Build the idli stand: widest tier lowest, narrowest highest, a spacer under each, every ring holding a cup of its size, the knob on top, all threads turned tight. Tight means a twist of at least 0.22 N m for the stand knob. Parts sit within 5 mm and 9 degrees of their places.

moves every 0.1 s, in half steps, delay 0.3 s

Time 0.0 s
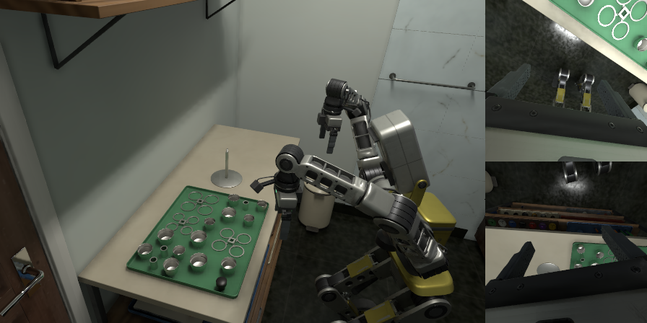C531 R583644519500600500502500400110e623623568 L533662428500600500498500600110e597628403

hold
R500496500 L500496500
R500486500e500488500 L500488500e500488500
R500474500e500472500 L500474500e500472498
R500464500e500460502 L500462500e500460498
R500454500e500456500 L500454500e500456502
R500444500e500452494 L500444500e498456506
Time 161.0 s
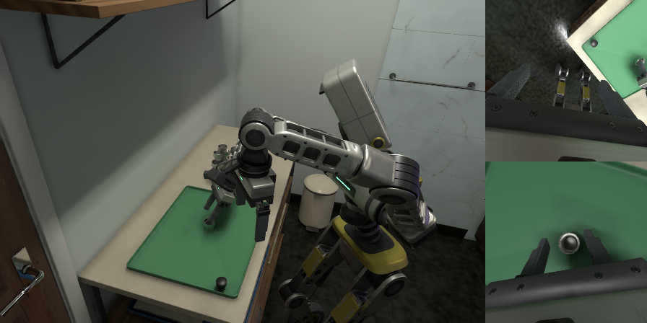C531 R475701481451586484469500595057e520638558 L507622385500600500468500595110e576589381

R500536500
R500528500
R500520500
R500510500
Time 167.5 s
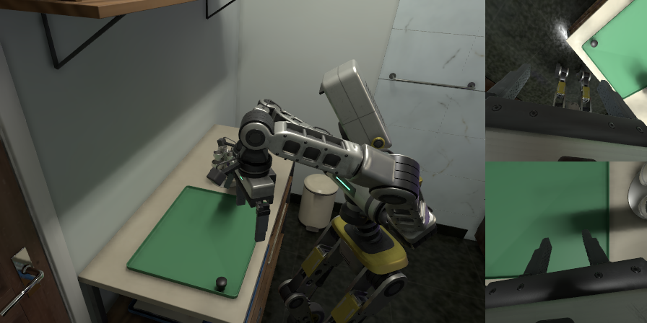C531 R492680496470595505513499599051e523630561 L507622385500600500468500595110e576589381

R499526390499486488500
R499528390499486488500
R499528390499488488500
R499528390499488488500
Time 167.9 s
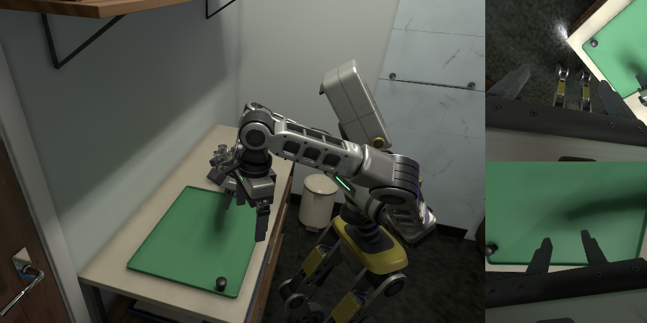C531 R492686472479598502505499600048e512629540 L508622385500600500468500595110e576589381

R499528392499490488500
R499530392499490488500
R499530392499490490500
R498532395502490491500
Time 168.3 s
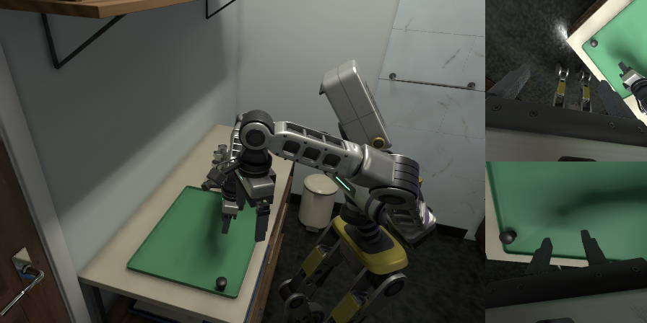C531 R492692448489599500495500600048e507633517 L507622385500600500468500595110e576589381

R498532401502490491500
R497530420500492494500
R497526443499496496500
R496516472
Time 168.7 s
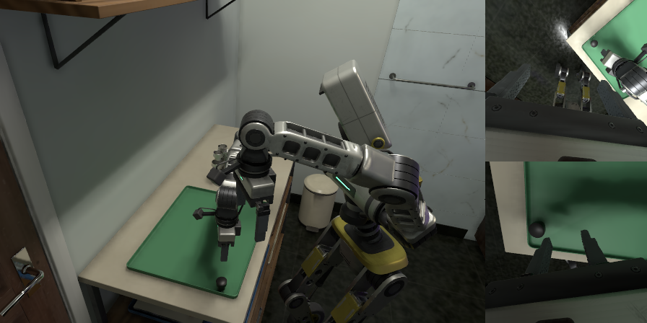C531 R492699425497600500488499599048e509639493 L507622385500600500468500595110e576589381

R497506490
hold
hold
R499516502
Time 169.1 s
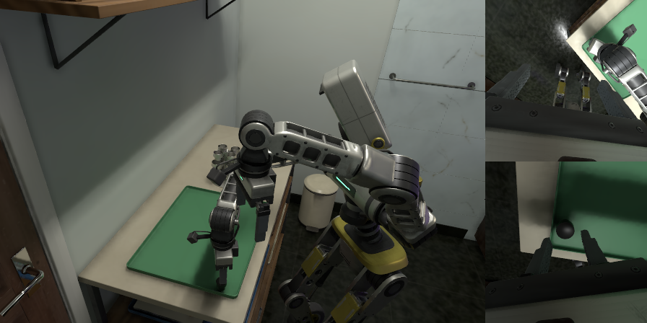C531 R492703415500600500486500599048e513642484 L508622385500600500468500595110e576589381

R498534501
R500542500
R502538499
R500530500
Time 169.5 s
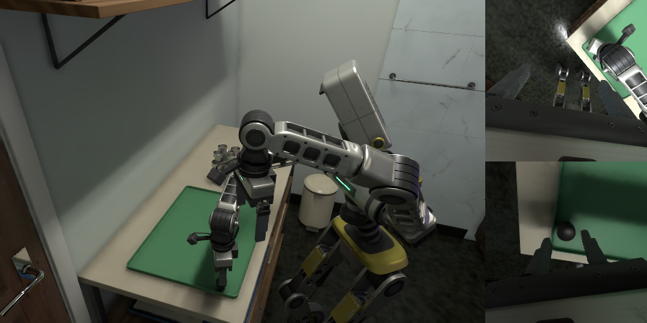C531 R492707415500600500486500599048e513644484 L508622385500600500468500595110e576589381

R498520501
R500510500
R500504500
R500502500
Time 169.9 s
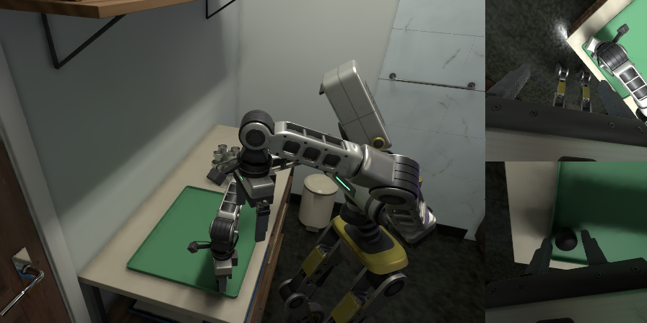C531 R492714415500600500486500599048e513648483 L507622385500600500468500595110e576589381

R500500500500500500475
R500500500
hold
hold
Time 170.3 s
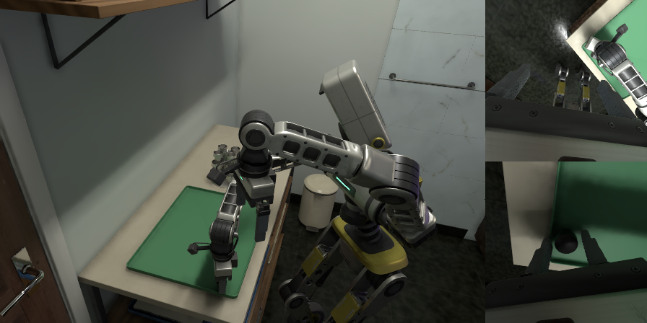C531 R492714415500600500486500599043e513648483 L507622385500600500468500595110e576589381

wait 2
R500472500
R499444504500498500500
R499426527500490500500
R500424554500482500500
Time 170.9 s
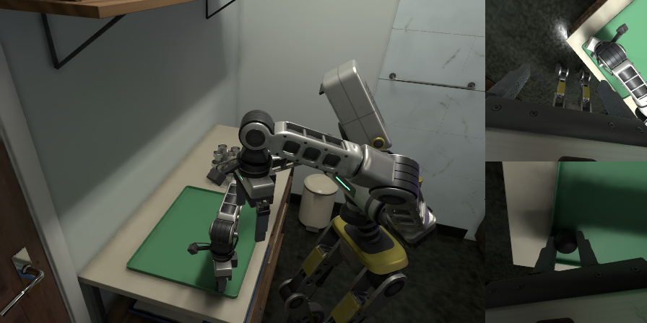C531 R492714415500600500486500599032e513647483 L507622385500600500468500595110e576589381

R499428579500474500500
R499438594499470498500e478458601
R499446602501466498500
R498450604502464499500
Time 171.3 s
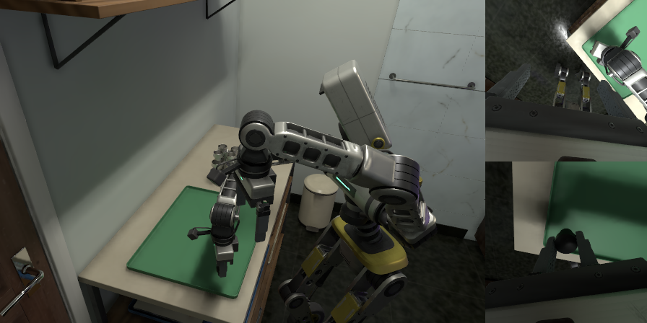C531 R492698423499600500477500597032e509638495 L507622385500600500468500595110e576589381

R498452604502462499500
R498454606502462499500
R498456606499462498500
R498458604499460498500
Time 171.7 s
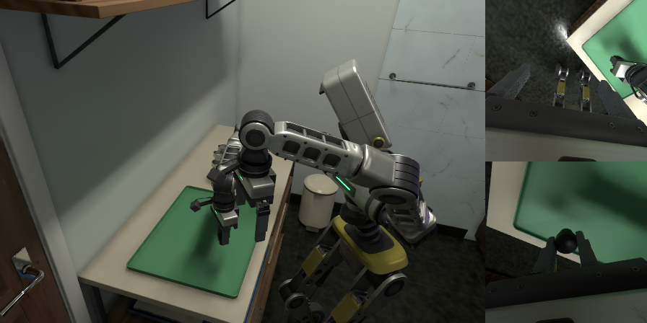C531 R491687444499600500453500588032e507631518 L507622385500600500468500595110e576589381

R499462602502460499500
R498462600502460499500
R498464600502460499500
R498466600500460500500
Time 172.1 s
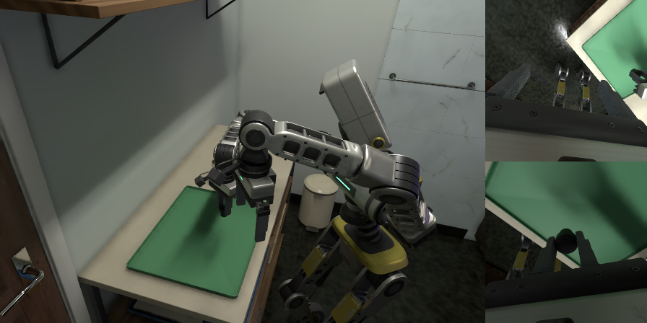C531 R491677467500600499430500571032e511630538 L507622385500600500468500595110e576589381

R498468600500460500500e543500573
R498468598502462499500e546498568
R498470600502462499500
R498472600502460499500
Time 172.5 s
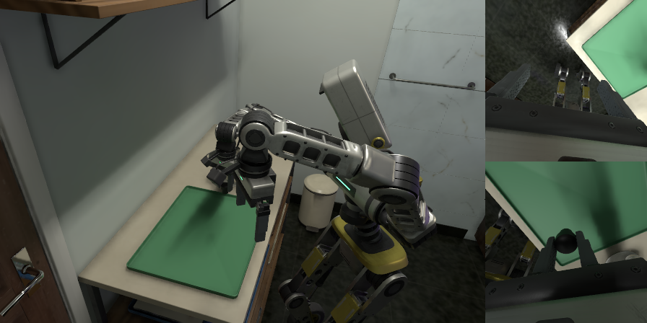C531 R491670488500600499412500548032e519630556 L507622385500600500468500595110e576589381

R497474602500460500500
R498474604500460500500
R499476608502460499500
R498480606502460499500
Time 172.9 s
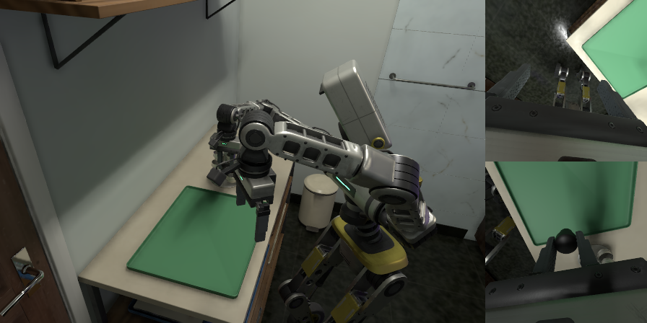C531 R490664509500600500402500521032e529632568 L507622385500600500468500595110e576589381

R497486596500466500500e544510533
R497492588500470500500e543498528
R498494582502472499500e539492522
R498500575502476499500e536496519
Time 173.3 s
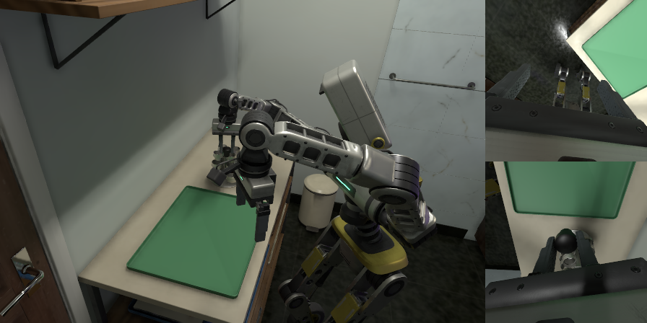C531 R490659532500600499400500492032e539635577 L507622385500600500468500595110e576589381

R498504569501478502500e531502516
R498508569501478502500e529508515
R498522569502478499500e525520514
R499538571502478499500e520536511
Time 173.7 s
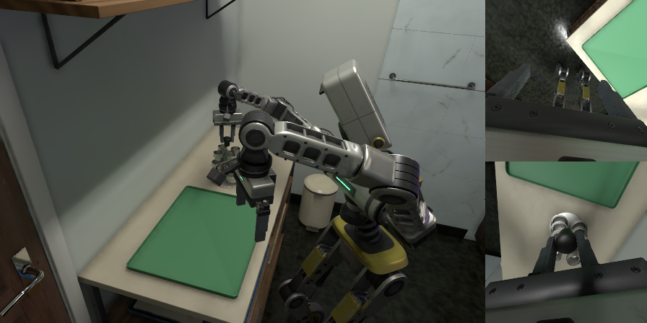C531 R490658549500600500404500474032e547635581 L508622385500600500468500595110e576589381

R498548561500478500500
R499554540500480500500
R501550520502484499500
R502528508
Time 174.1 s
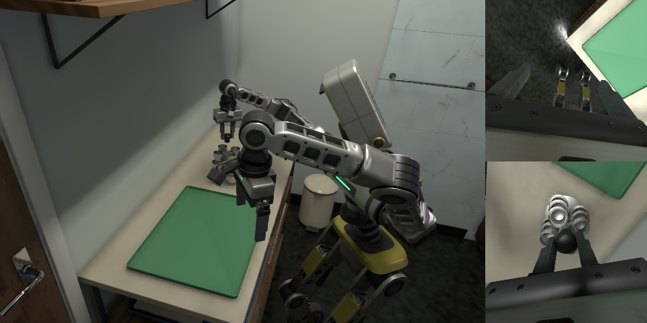C531 R489664564500600500409500458032e552642584 L507622385500600500468500595110e576589381

hold
R499500498
hold
hold
